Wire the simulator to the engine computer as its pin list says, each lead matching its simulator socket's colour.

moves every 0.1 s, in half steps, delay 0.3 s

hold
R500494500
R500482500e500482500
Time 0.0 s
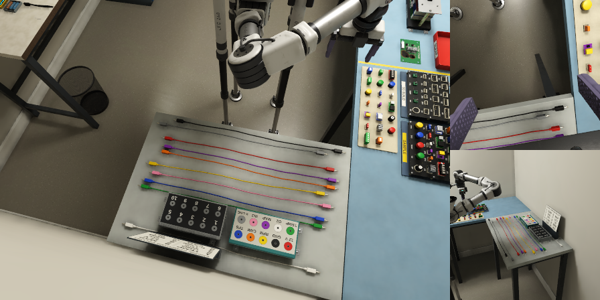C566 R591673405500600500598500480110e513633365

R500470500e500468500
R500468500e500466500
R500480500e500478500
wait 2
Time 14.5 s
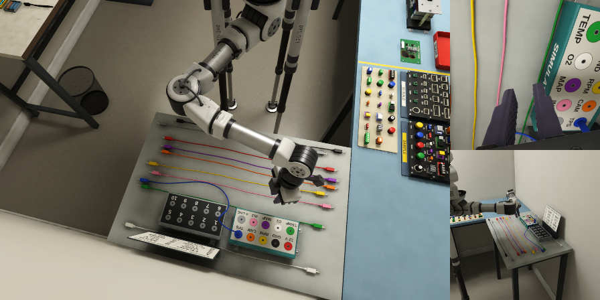C566 R535716305487598485518487402019e467658362

R574508575505516444500e474598560
R573508573506514445500e480604566
R570508572505514448500e488606573
R565514566504514451500
R557522561504512455500
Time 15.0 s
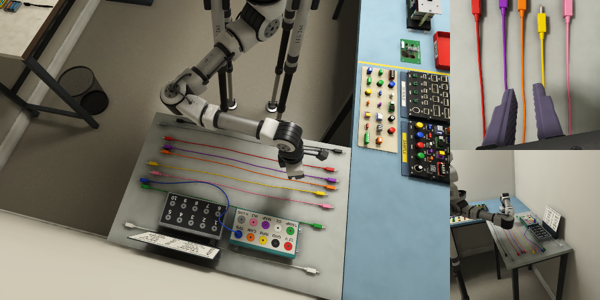C566 R557717328538592487495488401019e457684378

R552532554503510462500
R545536549502508468500
R535532538503506474500
R524522526503504483500
R514514515502504490500
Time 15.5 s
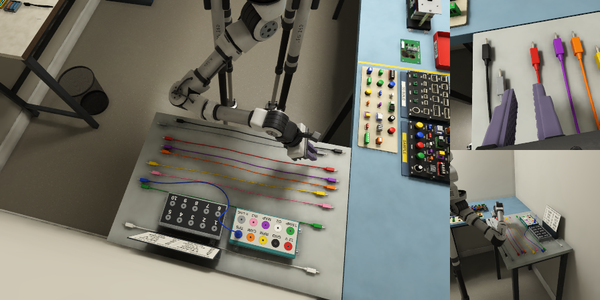C566 R572722342568572484481496402019e458705395

hold
R501502502
hold
hold
R507508501
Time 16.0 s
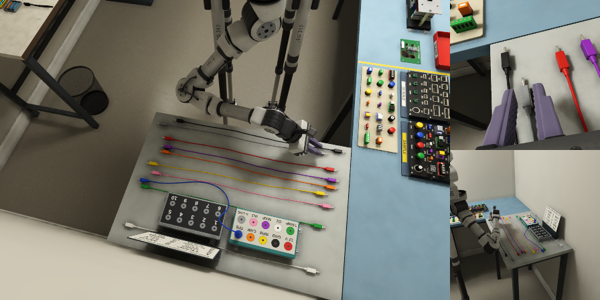C566 R577727348577561481476500403019e460714407

R513518500
R513524500
R509526500
R506524499
R504518498
R503510501e504508504
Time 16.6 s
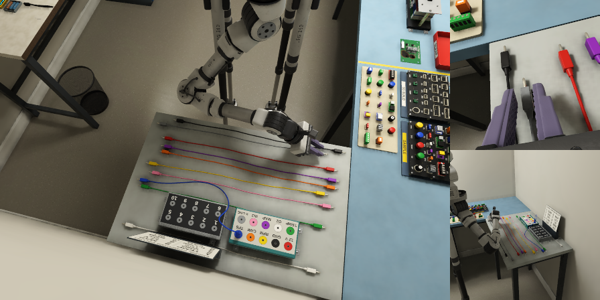C566 R580730348577562482477500403019e461715406

Re504506504
hold
R500504500500498500481
hold
R500504500501500502500
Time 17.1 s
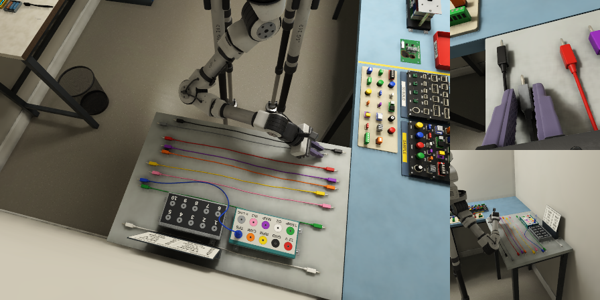C566 R580734348577561481476500403019e462717407

hold
R502504504
hold
hold
hold
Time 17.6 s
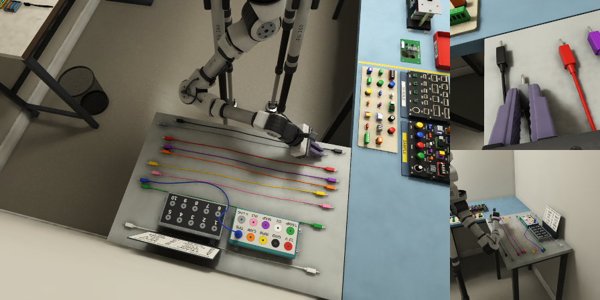C566 R580734348577561481476500403011e462717407

R497498499501498506500
R493488495501496511500
R481472485499494516500
R470460477498492523500
R453456461497490533500
R440458447497488542500
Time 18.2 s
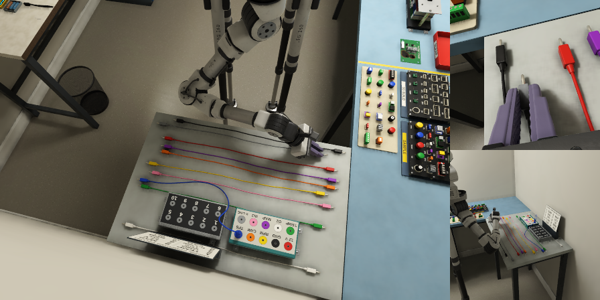C566 R579732347574565483478499402011e461714402

R426460432497486547500
R416462426496484549500
R409464423495484552500e500392433
R409466423495484552500
R409472423496484554500
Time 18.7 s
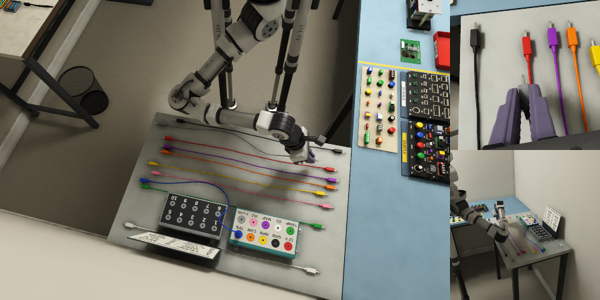C566 R566722336552584487489491401011e458695384

R409482423496484554500
R411496426496484554500
R411506426495484552500
R412510428495484552500
R412510428495484552500
